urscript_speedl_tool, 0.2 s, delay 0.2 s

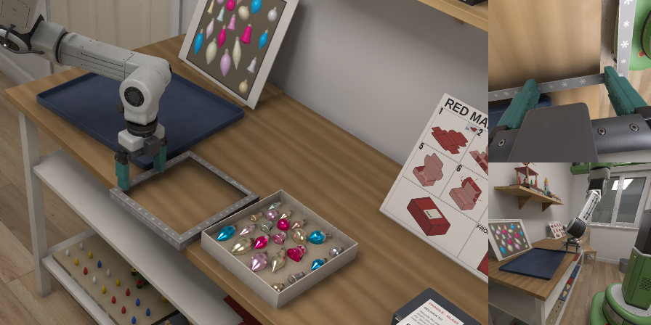R -143 1053 1383, 0 100 0, -70 0 -72, 93. Base. Camera 1087, 5 59 81, 100 -9 0

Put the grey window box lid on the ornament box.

speedl(in_tool([0.000, -0.007, -0.068, 0.02, 0.00, 0.02]), a=5)
rq_move(1)
set_base([0.000, 0.000, 0.00])
